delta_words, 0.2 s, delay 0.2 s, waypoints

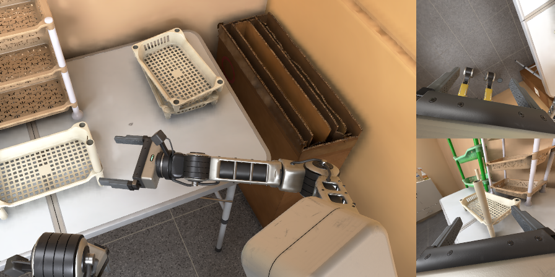R -175 935 561, -96 21 18, 19 0 98, 110. L -159 792 200, 0 100 0, 36 0 93, 110. Camera 1072, 5 83 56, 100 -6 0

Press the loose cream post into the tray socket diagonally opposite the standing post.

R right 42 up 25 near 8 tipaway 0 L right 0
